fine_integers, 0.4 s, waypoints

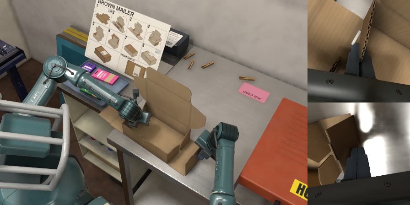R 495 -279 45, 0 31 -95, 2 -95 -31, 0. L 493 20 18, 47 16 -87, 33 -94 0, 2. Base. Camera -92 -545 1041, 51 43 -75, 64 -77 0
49532,-27911,4477,-28231,-306,2,0,49294,1966,1820,-29151,-4984,-7776,235,0,0,0

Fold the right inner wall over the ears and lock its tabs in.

48563,-28133,1833,-28361,-304,22,471,49092,1963,78,-29068,-4960,-8041,335,-2,3,-2
